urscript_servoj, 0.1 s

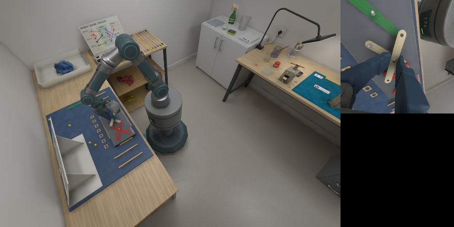R joints 5 16 114 9 65 -65, 434 3 907, -24 17 -96, -78 55 29, 17. Torso joints 48. Base. Camera 399 710 1778, -31 -47 -83, -82 58 -2
servoj([0.0843, 0.2742, 1.9868, 0.1638, 1.1416, -1.1307])
rq_move(208)
set_torso([0.048])
set_base([0.000, 0.000, 0.0000])

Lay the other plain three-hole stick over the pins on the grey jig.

servoj([0.0802, 0.2759, 1.9941, 0.1604, 1.1261, -1.1260])
rq_move(225)
